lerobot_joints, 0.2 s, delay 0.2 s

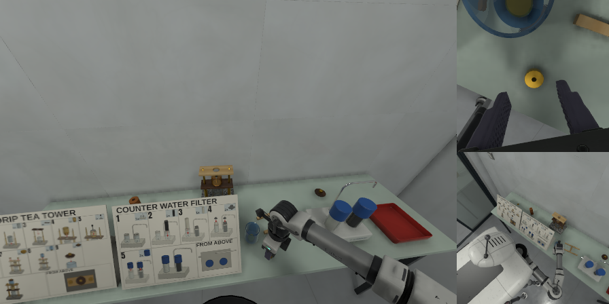R joints 95 92 -106 135 -100 77 -9, 529 -157 62, -1 0 -100, 77 -64 -1, 52. Torso joints 669. Base. Camera 258 2 699, 82 2 -57, 2 -100 0
{"j1.pos": 94.5, "j2.pos": 91.9, "j3.pos": -106.4, "j4.pos": 134.9, "j5.pos": -100.0, "j6.pos": 77.5, "j7.pos": -9.2, "grip.pos": 47, "t1.pos": 669.2, "forward.pos": 0.0, "left.pos": 0.0, "turn_left.pos": 0.0}

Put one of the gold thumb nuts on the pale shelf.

{"j1.pos": 93.8, "j2.pos": 90.7, "j3.pos": -108.8, "j4.pos": 133.9, "j5.pos": -102.5, "j6.pos": 76.4, "j7.pos": -8.9, "grip.pos": 47, "t1.pos": 669.2, "forward.pos": -0.1, "left.pos": 0.1, "turn_left.pos": 0.0}
